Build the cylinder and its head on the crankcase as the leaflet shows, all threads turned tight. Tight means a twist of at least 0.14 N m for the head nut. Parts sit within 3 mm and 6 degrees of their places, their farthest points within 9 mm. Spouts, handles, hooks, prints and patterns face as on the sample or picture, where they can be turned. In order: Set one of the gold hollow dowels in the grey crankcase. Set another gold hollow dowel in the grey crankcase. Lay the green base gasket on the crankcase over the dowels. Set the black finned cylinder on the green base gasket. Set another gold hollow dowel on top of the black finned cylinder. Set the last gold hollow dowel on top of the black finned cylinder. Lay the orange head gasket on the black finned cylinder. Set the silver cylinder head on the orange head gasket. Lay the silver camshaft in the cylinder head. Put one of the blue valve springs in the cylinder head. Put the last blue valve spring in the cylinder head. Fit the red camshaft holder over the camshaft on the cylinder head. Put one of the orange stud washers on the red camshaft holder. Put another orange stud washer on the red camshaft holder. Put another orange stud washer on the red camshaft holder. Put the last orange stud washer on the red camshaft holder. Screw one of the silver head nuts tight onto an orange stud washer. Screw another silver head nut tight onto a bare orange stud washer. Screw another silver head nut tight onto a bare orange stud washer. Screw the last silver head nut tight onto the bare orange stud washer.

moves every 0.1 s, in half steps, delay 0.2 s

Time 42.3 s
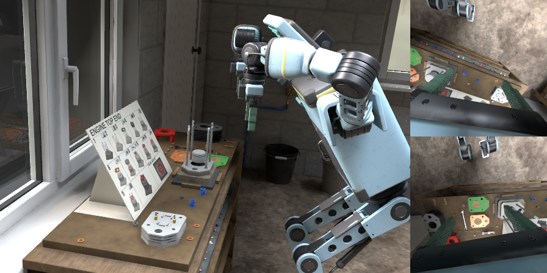C517 R542588679501600501498501400110e560547752 L541590583499600500499500400110e599539532

hold
R500494500e490514497 L500494500e505488503
R502480501e477530494 L502480501e512464509
R502464501e472530488 L502464501e515444512
R502452501e478518484 L500452500e515436514
R500450500e482506481 L500448500e513440514
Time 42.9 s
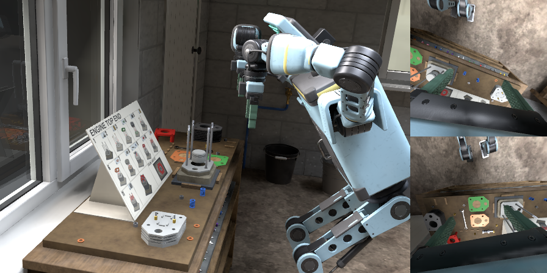C517 R542585679501600501498501400110e557550751 L542587583499600500499500400110e601536533

R500454500e488500482 L500452500e511446511
R500460500e492496485 L498460499e508450510
R498470499e494488490 L498470499e504454507
R498484499e501486498 L500484500e501462504
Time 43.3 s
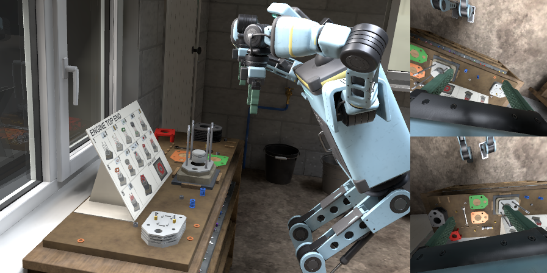C517 R542574680500600501498501400110e554552748 L542576583499600500498500400110e603522536

hold
L500502500
R500502500
R500498500500500500500
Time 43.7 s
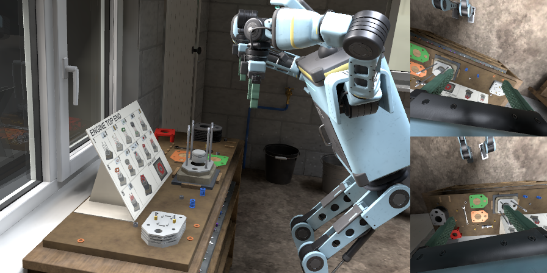C517 R542571679500600501498501400110e553549747 L541573583499600500498500400110e604515537

hold
hold
L496498499499500502500
L491498495500498506500
L488496492499498510500
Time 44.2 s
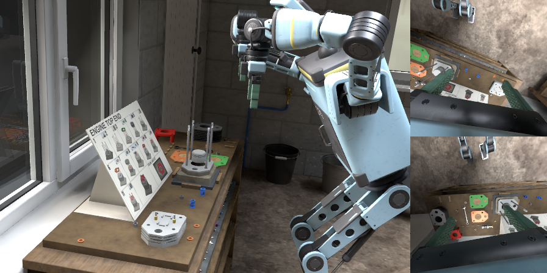C517 R542571680501600501498501400110e553550747 L541573583499600500498500400110e604515537

L483494487498498514500
L477490486499498518500e518500495
L472486482500498523500e522500494
L466482479499496527500e523504490
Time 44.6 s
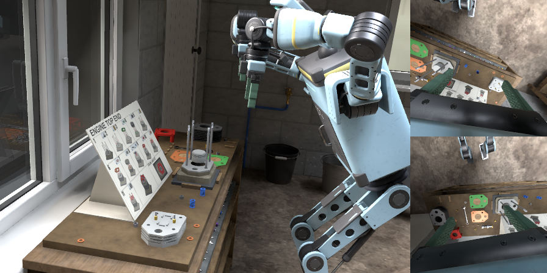C517 R542571680501600501498501400110e553550747 L539572581492600499500499400110e605515536

L461478475498496531500e526506486
L458472472499498535500e529506485
L458466472498500539500e531508484
L456460472497500543500e534512482
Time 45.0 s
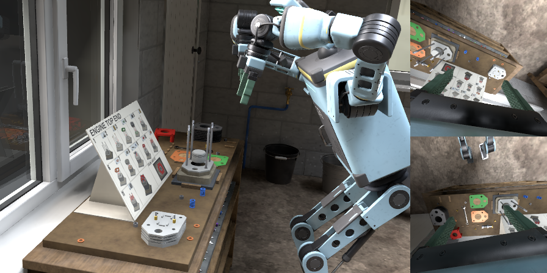C517 R542571680500600501498501400110e553550746 L532569576473596498502498400110e610516534

L456452472498502545500e536516483
L457442474498504547500e536518483
L461434475497504549500e536520481
L465428478497506551500e537524479
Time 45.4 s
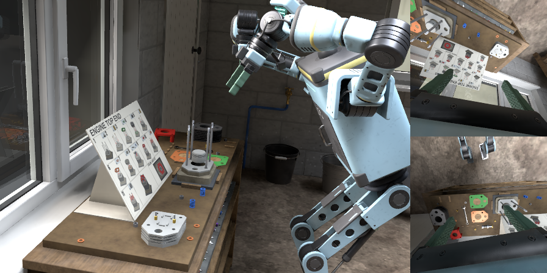C517 R542571680501600501498501400110e553550747 L522560570445583497503498400110e617519530

L469420483496510553500e537526479
L478418490496514553500e535532478
L486426498500514552500e529538477
L492448506506514547500e521546475
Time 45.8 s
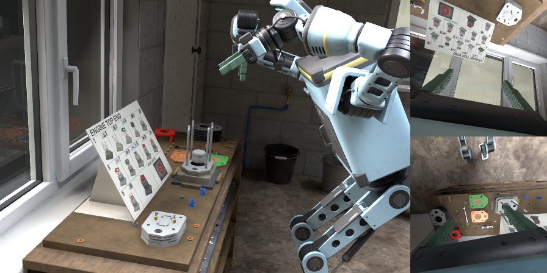C517 R542571680501600501498501400110e553550747 L514544565417556498499495400110e625524526

L496470515514516541500e512556472
L500482525517520536500e503564472
L504480532513524535500e499566473
L508464531503530542500e498566477
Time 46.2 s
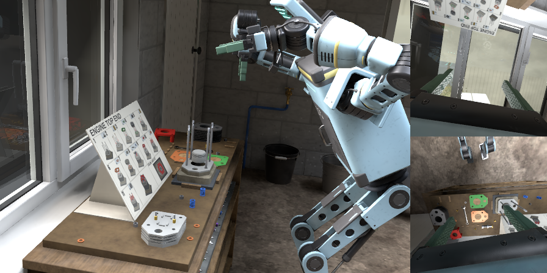C517 R542571680500600501498501400110e553550747 L512532566403524510489497401110e630533521

L515446523486530550500e501560482
L519444522475530553500e495554486
L526452528469530554500e490552489
L531464537465530555500
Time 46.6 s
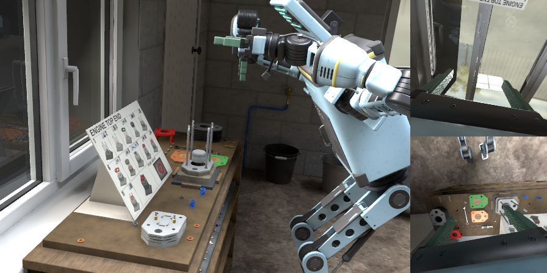C517 R542571680500600501498501400110e553550747 L514524572405493531470491405110e630547516

L537480547461532552500
L541496555459532551500e472542495
L545512562457532551500e464542496
L546528568454534548500e461536500
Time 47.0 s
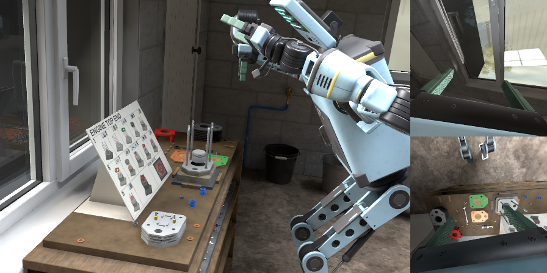C517 R542571680500600501498501400110e553550746 L521517580423471557460453422110e627557514

L544546568451534545500e458530501
Re502500501 L544558568447534544500e457524505
L543570563445534541500
L539582556444534539500e450518507
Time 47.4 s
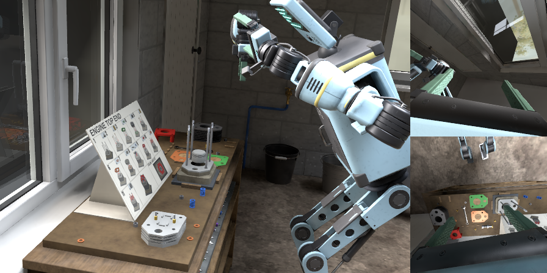C517 R542571680500600501498501400110e553550746 L530523595452473583468417455110e619565514

L533590548445534535500
L529592537443534534500e452498510
L521598522442532530500e462476509
Re502498501 L518600511438534531500e461472512
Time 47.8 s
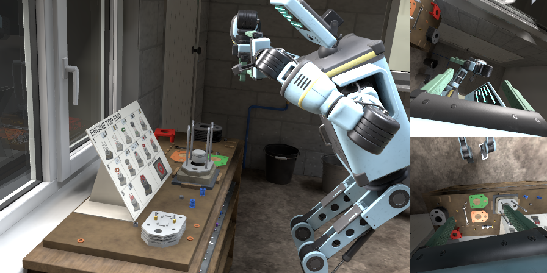C517 R542571680501600501498501400110e553550746 L539540608480502598490401500110e609570515

L511594499439532527500e460478512
L504590486440528523500e461482512
Re501500498 L499580475441524519500e467476514
L495570465443522518500e471472515
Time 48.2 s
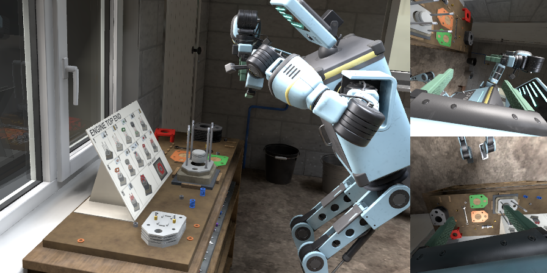C517 R542571680500600501498501400110e553550747 L542561611499543590516411543110e600565518

L491558456446520516500e473472516
L488546451449518513500e475476514
L487538449449514511500e477474515
L485528448454512510500e482472514
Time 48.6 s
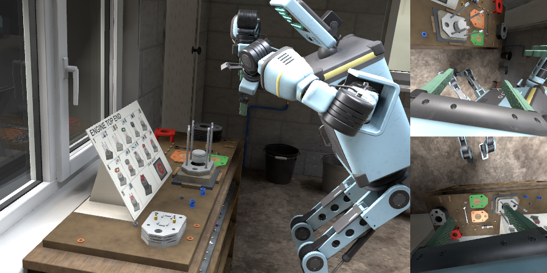C517 R542570680500600501498501400110e553550746 L541577604504577564536439571110e594560521

L485520448459510507500e487476511
L486512451461508506500e486474513
L488506453465506505500e491476510
L490500460470506504500e491478510
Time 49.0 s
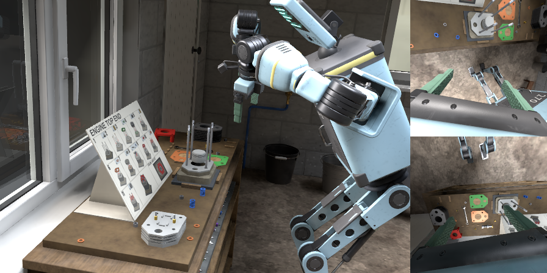C517 R542571680500600501498501400110e553550747 L538583592503594533547470583110e590555524

L491500464474504503500e491482510
L493498471479502503500
L496496478483502502500
L496496484487500501500
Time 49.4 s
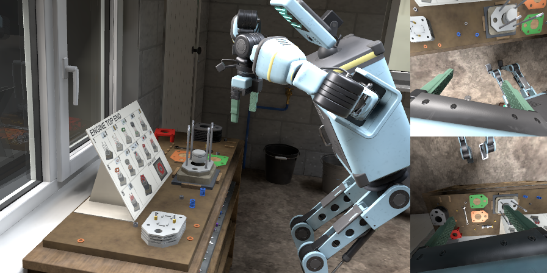C517 R542571680500600501498501400110e553550747 L536584583501600510551491585110e588550526

L498498491494500500500
L499500496
hold
L500500500
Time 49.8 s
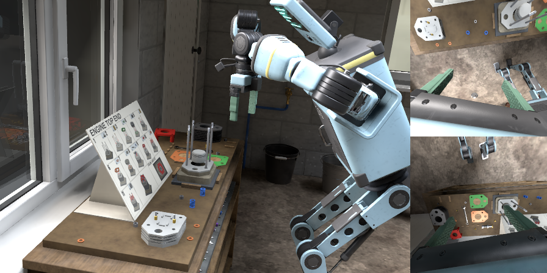C517 R542571680500600501498501400110e553550747 L535583579500600500552500586110e587549526

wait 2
B501502498
B503507494
B505513489
B506519484
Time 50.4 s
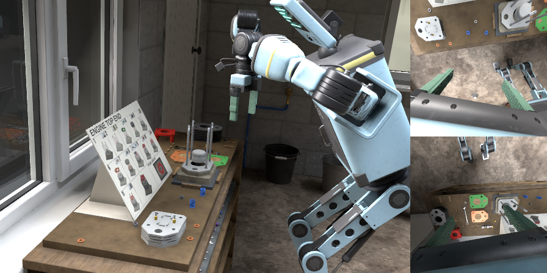C517 R542571680500600501498501400110e553550746 L535583579500600500552500585110e587549526

B508523480
B510527477
B511530474
B512532472
